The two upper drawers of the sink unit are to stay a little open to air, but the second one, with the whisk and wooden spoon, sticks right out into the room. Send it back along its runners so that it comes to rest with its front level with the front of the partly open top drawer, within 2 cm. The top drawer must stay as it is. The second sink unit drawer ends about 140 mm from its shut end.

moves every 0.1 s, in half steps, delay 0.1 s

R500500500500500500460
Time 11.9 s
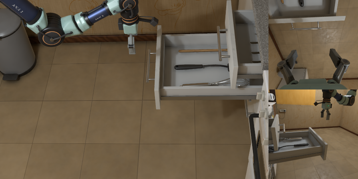C551 R468818567500600500494500400096e395778552

R491504498500500490460
R478512496498500476460
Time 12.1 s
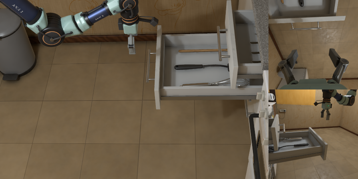C551 R468818567501600500494500400089e395778552

R459520494497500468460
R449524494498500463460
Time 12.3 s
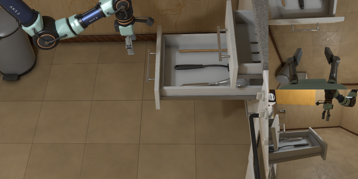C551 R463820567514599499494500400057e384783550

R448524492498500463460
R446524491498500463460
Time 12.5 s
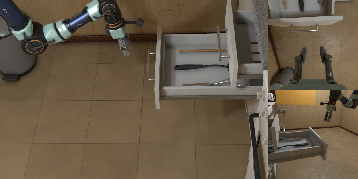C551 R459822566524597499494500400035e377784549

R446524491498500463472
R445524493498500463500
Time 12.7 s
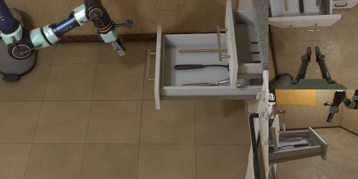C551 R454824565537593498494500400006e364787546

R448524492498500463500
R446524491497500462500
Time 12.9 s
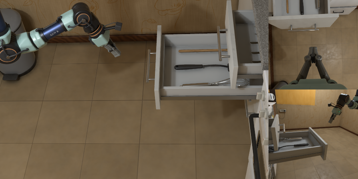C551 R448827564548587497494500400000e352787542

R445524490498500463500
R443524491498500463500
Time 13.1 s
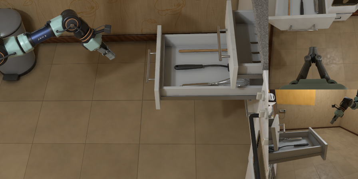C551 R441830563562578496494500400000e336784534

R443524491498500463500
R445524493498500463500
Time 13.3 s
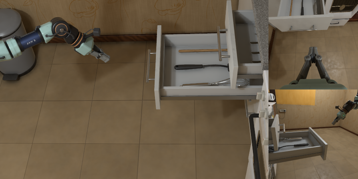C551 R436832563569572495494500400000e331782530

R451522492498500463500
R458518492498500463500
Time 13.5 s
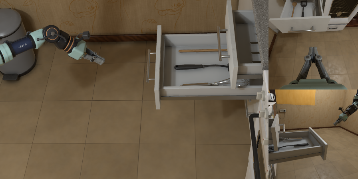C551 R429835561580560494493499400000e326778519

R474510498499498472500
R490502500501498486500
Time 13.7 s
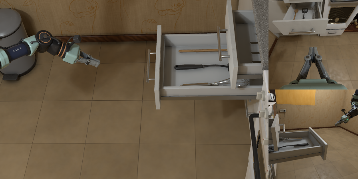C551 R426836561586550495494500400000e328776513

hold
hold
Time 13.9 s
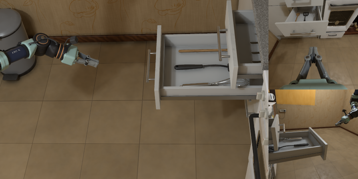C551 R426836561587549495494500400000e328776512

hold
B504502500
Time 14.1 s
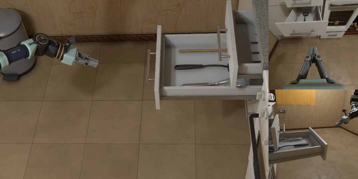C551 R426836561587549495494500400000e328776512

B514506500
B527512500
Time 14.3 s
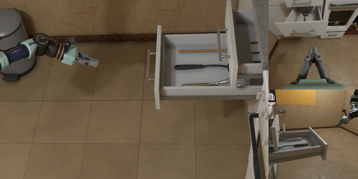C551 R426836561587549495494500400000e329776512

B539518500
B549523500
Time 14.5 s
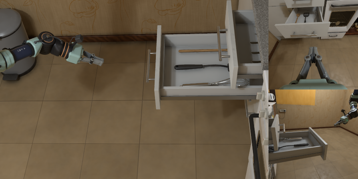C551 R436836565587549495494500400000e338776516

B554525500
B555525500
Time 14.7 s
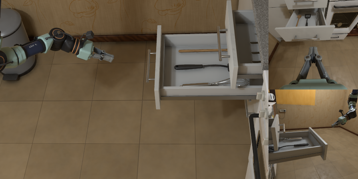C551 R445836568587549495494500400000e344776518

B553524499
B546521499
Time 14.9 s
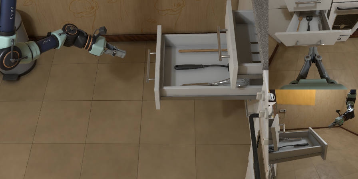C551 R457836573587549495494500400000e356776523

B536516500
B523510500
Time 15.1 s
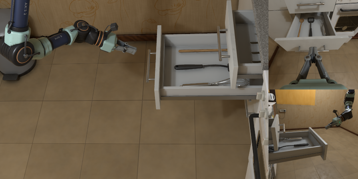C551 R467836577587549495494500400000e367776527

hold
hold
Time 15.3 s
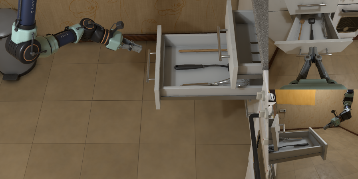C551 R472836579587549495494500400000e373776530

hold
hold
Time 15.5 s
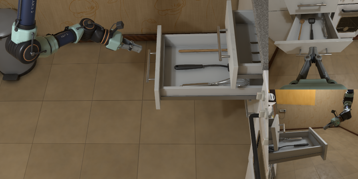C551 R470836578587549495494500400000e373776529

hold
hold
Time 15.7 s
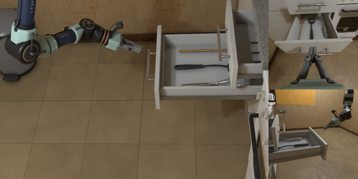C551 R470836578587549495494500400000e373776529

hold
hold
R500504500
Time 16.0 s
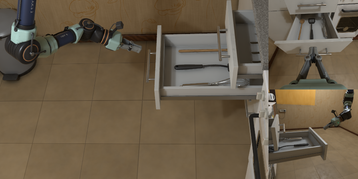C551 R470836578587549495494500400000e373776529

R500518500e500518500
R500536500e500536500
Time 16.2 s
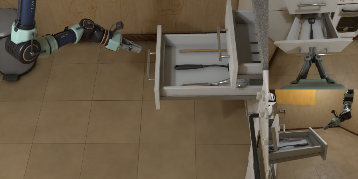C551 R470838578587549495494500400000e373778529

R500546500e500546500
R500546500e500546500
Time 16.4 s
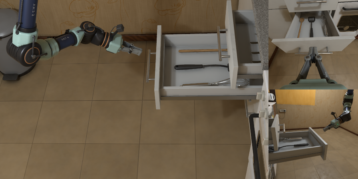C551 R470841578587549495494500400000e373780529

R500536500e498540499
R500518500e498524499
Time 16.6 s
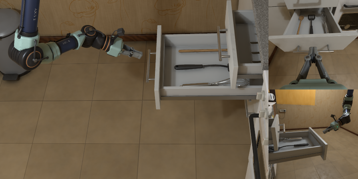C551 R470846578587549495494500400000e373785530

hold
hold
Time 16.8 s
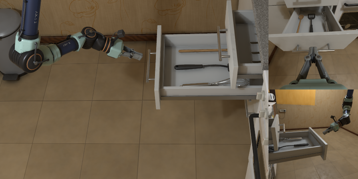C551 R470847578587549495494500400000e373788529

R520516500
R540528498
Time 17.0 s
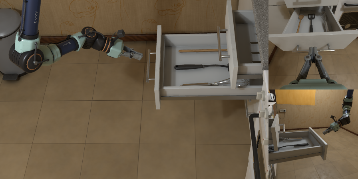C551 R471847578587549495494500400000e373788529

R550530501
R547526498
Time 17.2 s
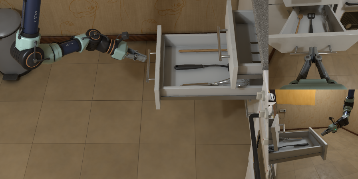C551 R476851578587549495494500400000e372790535

R545520497
R547516498
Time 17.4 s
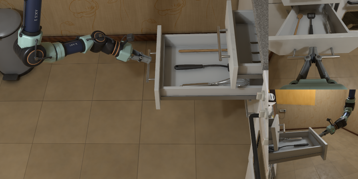C551 R481854578587549495494500400000e373791540

R555510497
R572506495
